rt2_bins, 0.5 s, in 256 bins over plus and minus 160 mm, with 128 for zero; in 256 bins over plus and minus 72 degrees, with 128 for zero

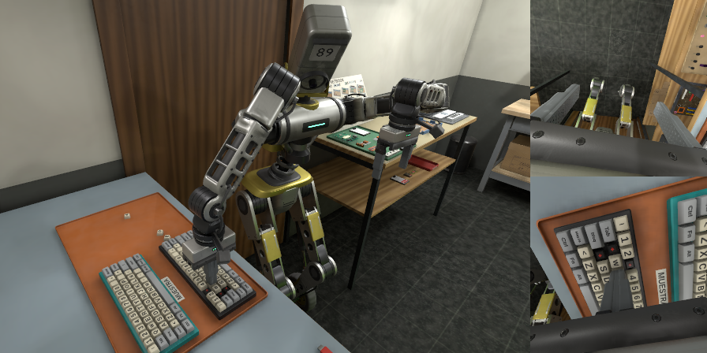R 319 -494 48, 1 0 -100, 12 -99 0, 0. L 398 13 243, 0 0 -100, 0 -100 0, 110. Base. Camera 822 -720 619, -71 52 -47, 57 82 4

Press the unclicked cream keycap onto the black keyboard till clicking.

0 128 128 117 128 128 128 255 128 128 128 128 128 128 0 128 128 128
